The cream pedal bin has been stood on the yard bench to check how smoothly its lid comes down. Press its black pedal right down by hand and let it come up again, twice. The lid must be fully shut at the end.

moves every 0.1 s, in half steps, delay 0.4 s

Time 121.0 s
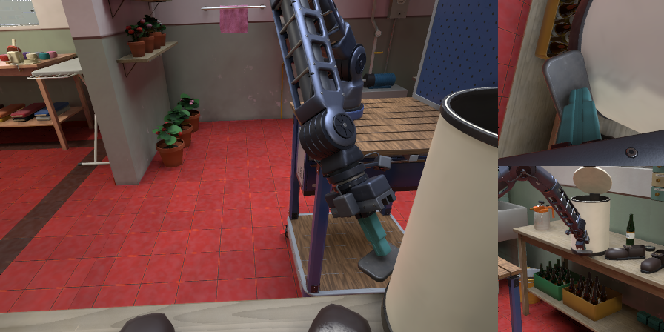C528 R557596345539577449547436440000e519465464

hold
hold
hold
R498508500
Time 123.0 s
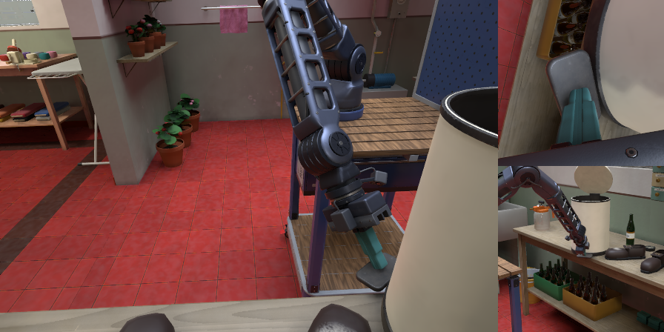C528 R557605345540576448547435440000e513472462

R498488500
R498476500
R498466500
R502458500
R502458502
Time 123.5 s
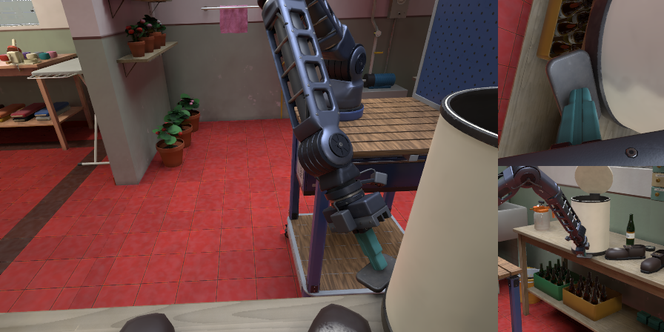C528 R557605345540576449547435440000e513472462

R497452507
R490450514e521456527
R473436531
R460424552500500500540
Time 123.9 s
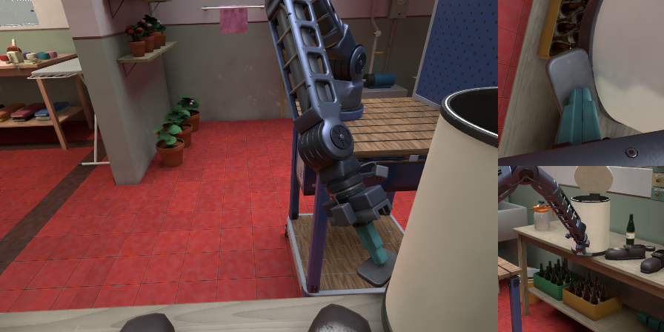C528 R556601345539576449547436439000e516468463

R445418569500500500540
R441420578500500500540
R439426580500500500540
R443432577500500500540
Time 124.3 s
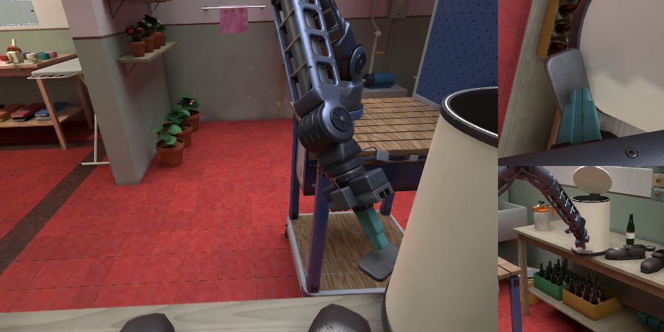C528 R555593347539577449547436439000e519462467

R452446563500500500540
R466462547502500500540
R482480526502500500531
hold
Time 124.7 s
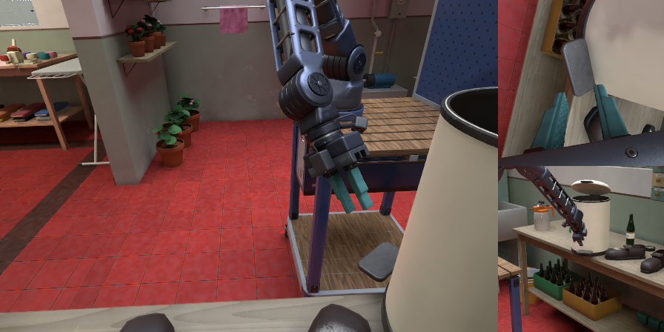C528 R546580359539576449547436440040e519451481

R496498503
hold
hold
hold
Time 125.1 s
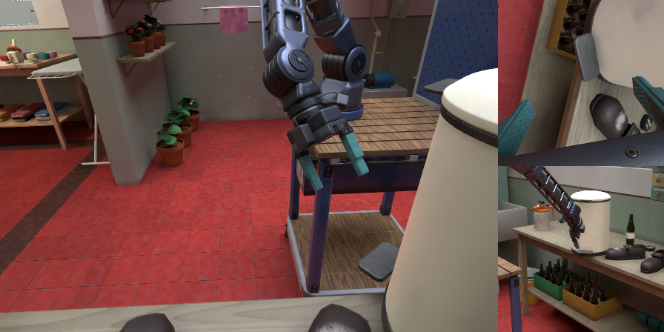C528 R540572367539577449547436439110e520444491

hold
hold
hold
hold
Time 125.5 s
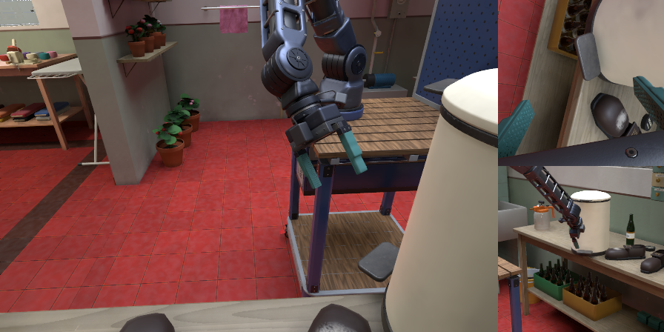C528 R539572368539577449547436439110e520444491

hold
hold
hold
hold
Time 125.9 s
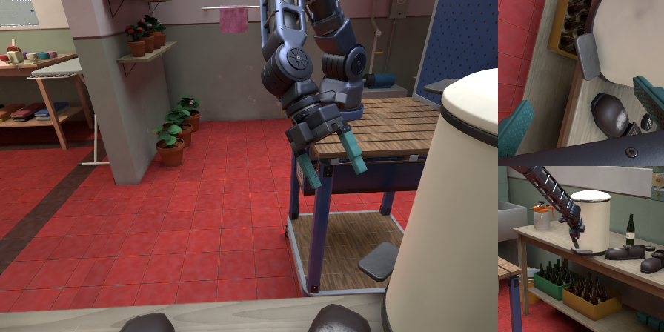C528 R539572368539577449547436439110e520444491

hold
hold
hold
hold
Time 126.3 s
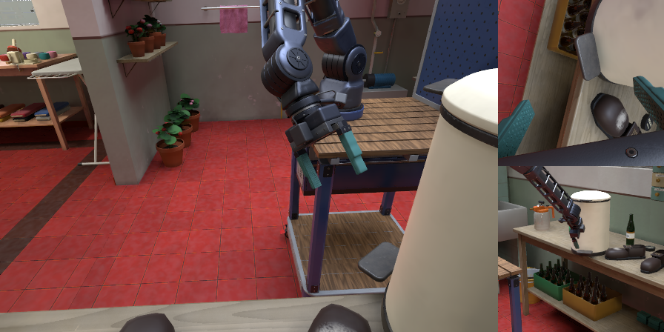C528 R539572368539577449547436439110e520444491

done
